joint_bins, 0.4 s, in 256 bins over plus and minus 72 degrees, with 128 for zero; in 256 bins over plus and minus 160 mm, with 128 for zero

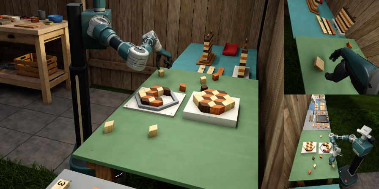R joints 67 49 -78 132 43 -77 61, 448 -45 71, 0 0 -100, 93 37 0, 49, tips 15 14 124, 24 79 126, 6 79 125, -10 40 66, -22 39 60. Torso joints 680. Base. Camera 297 -1747 650, 1 91 -41, 100 0 1

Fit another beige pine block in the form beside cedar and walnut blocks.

125 115 126 127 119 113 144 131 128 128 128 128 128 128 128 128 128 128 128 128 128 128 128 128 128 128 128
